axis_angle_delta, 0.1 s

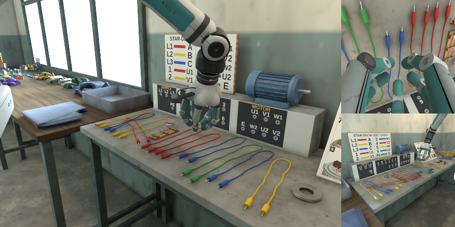R 670 -45 138, 3 33 -94, 68 68 26, 29, tips 0 -22 147, 21 -7 147, 13 18 147, -13 18 147, -21 -7 147. Camera 290 -667 403, 40 86 -31, 91 -42 -1

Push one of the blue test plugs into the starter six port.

position: -0.4 1.9 -1.1; rotation: -0.44 0.30 -0.84 16.6; gripper: 2.9; thumb: 0.0 0.0 -0.1; index: 0.0 0.0 0.0; middle: -0.1 0.1 0.0; ring: 0.1 0.1 0.0; little: 0.0 0.0 0.0
